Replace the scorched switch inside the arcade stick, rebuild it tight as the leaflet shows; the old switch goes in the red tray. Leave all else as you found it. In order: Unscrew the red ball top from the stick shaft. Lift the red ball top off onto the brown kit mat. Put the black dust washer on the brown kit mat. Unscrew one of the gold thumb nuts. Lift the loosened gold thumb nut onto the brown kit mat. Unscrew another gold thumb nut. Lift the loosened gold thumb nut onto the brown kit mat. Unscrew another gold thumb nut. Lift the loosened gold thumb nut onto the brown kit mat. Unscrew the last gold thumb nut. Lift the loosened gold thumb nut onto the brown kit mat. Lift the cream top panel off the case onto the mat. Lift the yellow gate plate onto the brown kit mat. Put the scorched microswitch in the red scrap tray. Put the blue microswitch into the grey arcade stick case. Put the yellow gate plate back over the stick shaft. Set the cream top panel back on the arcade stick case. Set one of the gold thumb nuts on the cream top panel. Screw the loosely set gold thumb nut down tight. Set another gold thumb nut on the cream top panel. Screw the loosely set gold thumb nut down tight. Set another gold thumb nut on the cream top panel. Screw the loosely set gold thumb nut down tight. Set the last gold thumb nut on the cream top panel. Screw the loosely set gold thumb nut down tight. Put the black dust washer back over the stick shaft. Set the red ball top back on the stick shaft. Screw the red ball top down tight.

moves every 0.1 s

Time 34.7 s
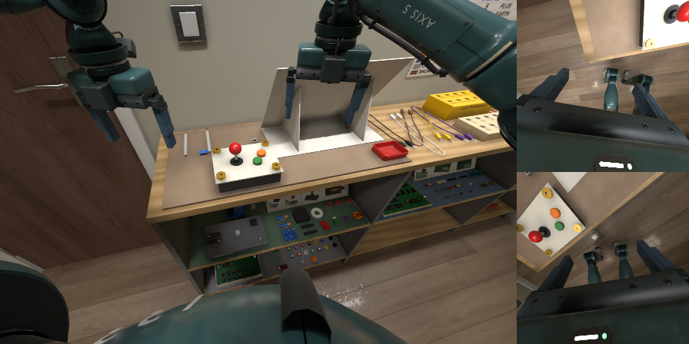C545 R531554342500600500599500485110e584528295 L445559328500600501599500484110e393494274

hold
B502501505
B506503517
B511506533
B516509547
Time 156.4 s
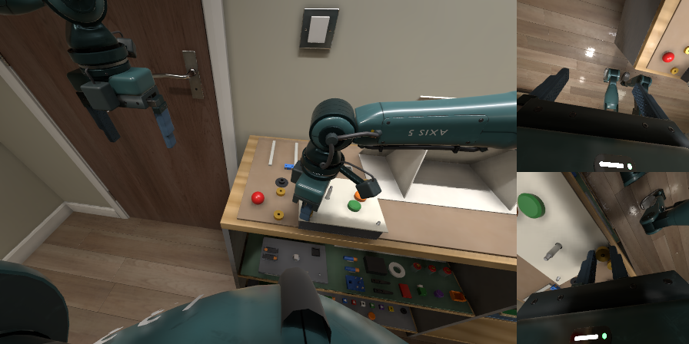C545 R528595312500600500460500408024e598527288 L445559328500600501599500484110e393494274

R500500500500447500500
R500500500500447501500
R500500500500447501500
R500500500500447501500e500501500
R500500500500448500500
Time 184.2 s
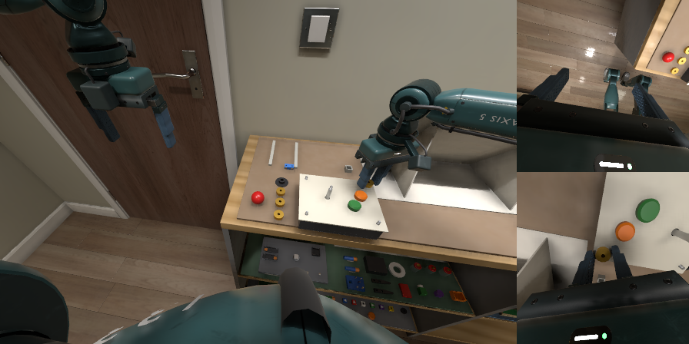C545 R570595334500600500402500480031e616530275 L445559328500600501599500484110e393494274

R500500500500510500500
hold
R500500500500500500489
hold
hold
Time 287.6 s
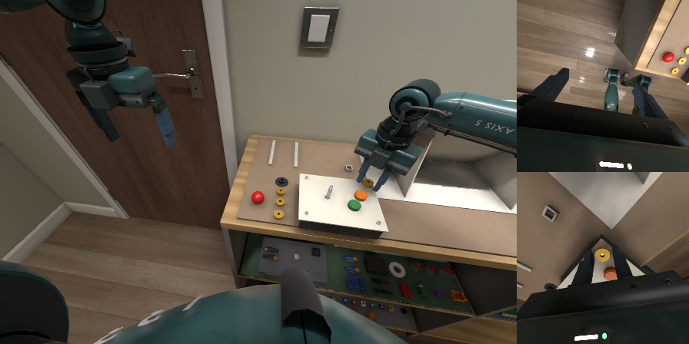C545 R570595334500600500571500430032e617537275 L445559328500600501599500484110e393494273

hold
hold
hold
hold
hold
R500500500500510500500e499496501
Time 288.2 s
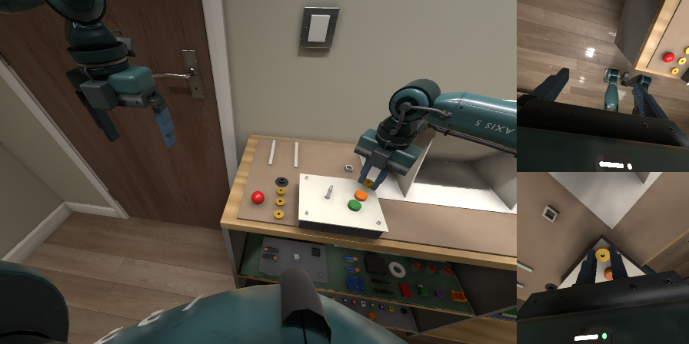C545 R570595334500600500571500429023e617537275 L445559328500600501599500484110e393494273

R500500500500521500500
R501500500500525500500
R501500500500525500500
R501500499500525500500
R501500499500525500500
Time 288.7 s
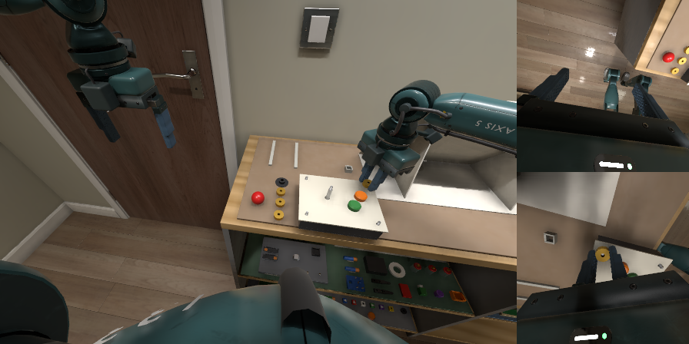C545 R570595334500600500529500404022e617537274 L445559328500600501599500484110e393494273

R501500499500525500500
R501500499500524500500
R500500500500499500500
hold
hold
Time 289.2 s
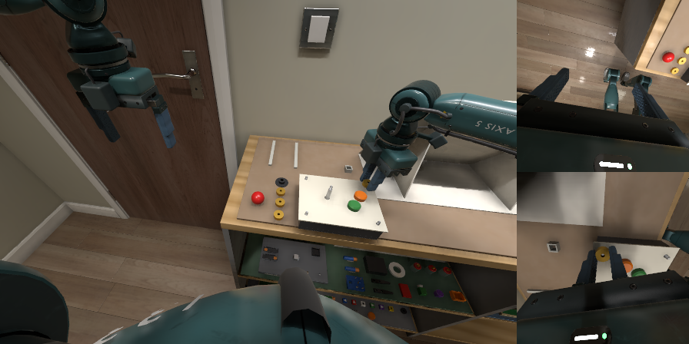C545 R570595334500600501515501401022e617537274 L445559328500600501599500484110e393494274

hold
hold
R500500500500507500500
R500500500500513500500
R500500500500511500500
R500500500500505500514
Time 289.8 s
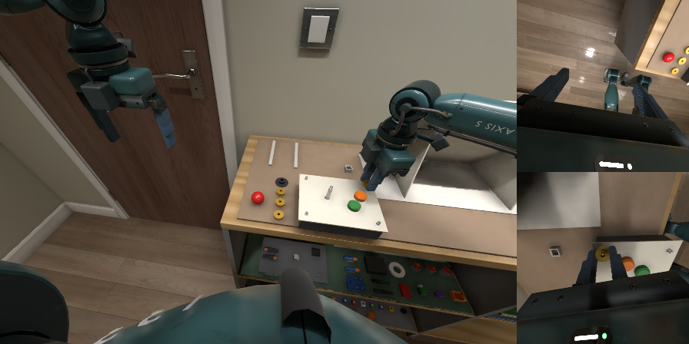C545 R570595334500600501504501400022e617537274 L445559328500600501599500484110e393494274

R500500500500502500510
hold
R500500500500500500500
hold
hold
R500487500
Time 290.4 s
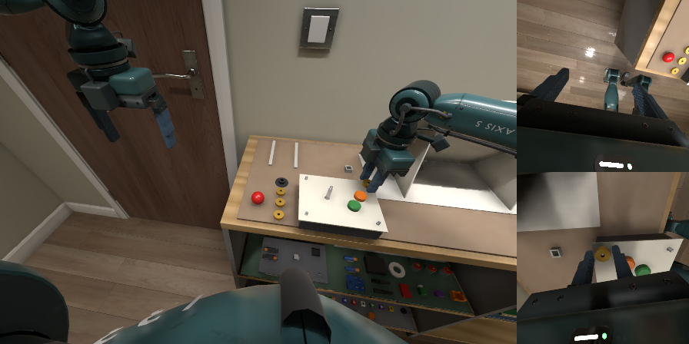C545 R570595334500600500503500400032e617537274 L445559328500600501599500484110e393494274

R498473500500498500500
R487467499500490500500
R474470497500480500500
R458481496500467500500
R446494495500457500500e474493523
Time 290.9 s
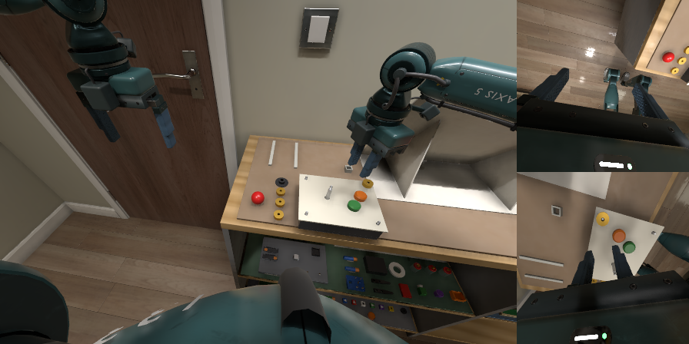C545 R555581333500600501541501409032e612531279 L445559328500600501599500484110e393494274

R441501494499454500500
R440501494500453500500
R440501493500453500500
R442502494500454500500
R450511495500459501500
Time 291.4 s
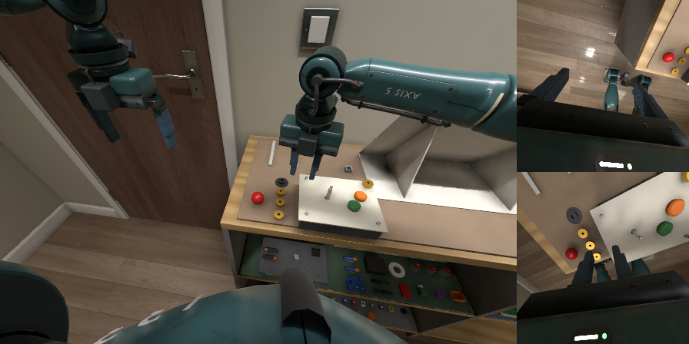C545 R526582329501600500594499467032e592531292 L445559328500600501599500484110e393494274

R460521496500468501500
R478532497500482500500
R493539499500494500500
R500536500
R500528500
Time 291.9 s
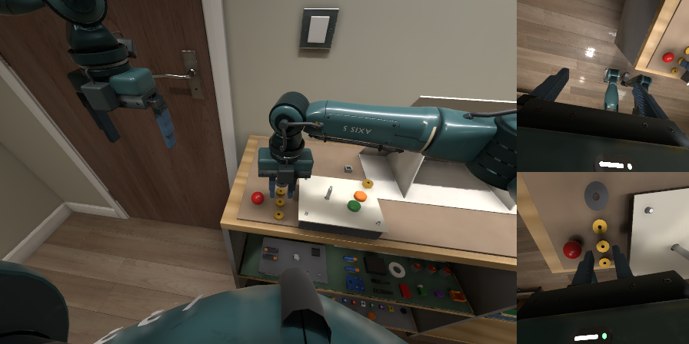C545 R515600328500600500600500497032e583540296 L445559328500600501599500484110e393494274

R500515500
hold
hold
hold
hold
R500506500
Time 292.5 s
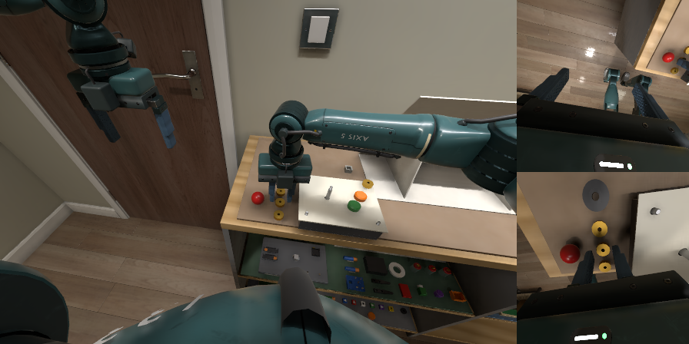C545 R515603328500600500600500497032e583542296 L445559328500600501599500484110e393494274

R500512500
R500512500
R500508500
hold
hold
